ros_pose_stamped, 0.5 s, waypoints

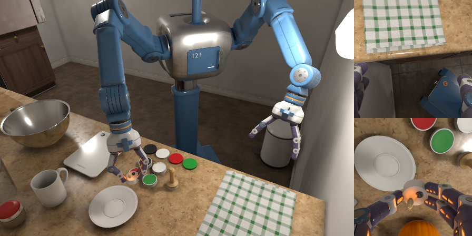R 642 -411 122, 26 0 -96, -9 100 -3, 28, tips 0 -22 145, 12 24 146, -12 23 147. L 651 68 118, 17 -38 -91, -82 -57 9, 126, tips 0 76 146, 12 -74 147, -12 -74 147. Camera 1133 -395 658, -79 21 -58, 28 96 -3
right_pose: {position: {x: 0.6418, y: -0.4113, z: 0.1223}, orientation: {x: -0.048, y: 0.990, z: -0.008, w: 0.132}}
right_gripper: {position: 0.0285}
right_thumb: {thumb_x: 0.0000, thumb_y: -0.0217, thumb_z: 0.1454}
right_index: {index_x: 0.0115, index_y: 0.0243, index_z: 0.1460}
right_middle: {middle_x: -0.0115, middle_y: 0.0233, middle_z: 0.1467}
left_pose: {position: {x: 0.6508, y: 0.0675, z: 0.1184}, orientation: {x: 0.870, y: -0.443, z: 0.168, w: 0.135}}
left_gripper: {position: 0.1261}
left_thumb: {thumb_x: 0.0000, thumb_y: 0.0756, thumb_z: 0.1458}
left_index: {index_x: 0.0115, index_y: -0.0741, index_z: 0.1465}
left_middle: {middle_x: -0.0115, middle_y: -0.0741, middle_z: 0.1465}

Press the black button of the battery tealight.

right_pose: {position: {x: 0.6362, y: -0.4802, z: 0.0830}, orientation: {x: 0.059, y: 0.991, z: -0.025, w: 0.120}}
right_gripper: {position: 0.0135}
right_thumb: {thumb_x: 0.0000, thumb_y: -0.0014, thumb_z: 0.1374}
right_index: {index_x: 0.0115, index_y: 0.0085, index_z: 0.1412}
right_middle: {middle_x: -0.0115, middle_y: 0.0060, middle_z: 0.1408}
left_pose: {position: {x: 0.6511, y: 0.0677, z: 0.1183}, orientation: {x: 0.871, y: -0.442, z: 0.168, w: 0.135}}
left_thumb: {thumb_x: 0.0000, thumb_y: 0.0755, thumb_z: 0.1458}
